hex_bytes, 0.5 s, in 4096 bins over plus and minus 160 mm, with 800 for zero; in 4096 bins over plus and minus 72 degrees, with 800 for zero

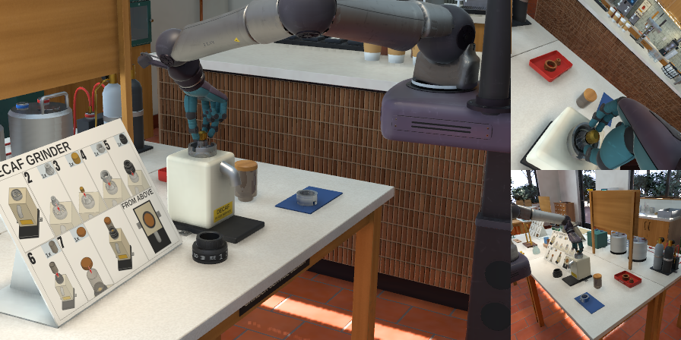R -116 457 1726, 1 100 -1, 52 0 86, 29, tips 15 25 124, 24 69 125, 6 69 125, -10 40 66, -21 39 59. Base. Camera 675, 0 30 95, 100 -1 0

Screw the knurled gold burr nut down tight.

7FC8037FE8027FD3DCC708018308008047C68018007BF801800800800800800800800800800
